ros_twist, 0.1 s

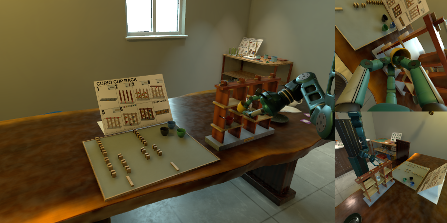R 356 -127 235, 82 -12 -56, 5 -96 28, 4, tips 0 -10 152, 8 5 152, -9 5 151. Base. Camera 56 771 605, 58 -71 -39, -77 -64 2

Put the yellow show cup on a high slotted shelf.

twist: {linear: {x: -0.003, y: -0.100, z: 0.060}, angular: {x: -0.35, y: 0.06, z: -0.31}}
gripper: {position: 0.000}
thumb: {thumb_x: 0.000, thumb_y: 0.000, thumb_z: 0.000}
index: {index_x: 0.000, index_y: 0.000, index_z: 0.000}
middle: {middle_x: -0.005, middle_y: -0.004, middle_z: 0.011}
cmd_vel: {linear: {x: 0.000, y: 0.000}, angular: {z: 0.00}}
